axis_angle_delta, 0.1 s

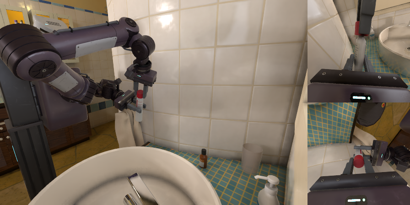R 259 -375 313, 24 42 -88, -40 87 30, 30. L 281 -349 236, 24 -91 -34, -94 -13 -31, 29. Camera -176 -854 451, 71 65 -27, 67 -74 -4

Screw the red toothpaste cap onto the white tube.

right position: 0.0 0.1 -0.2; rotation: 0.23 0.43 -0.87 26.1; gripper: 2.3
left position: -0.1 0.0 0.1; gripper: 0.0
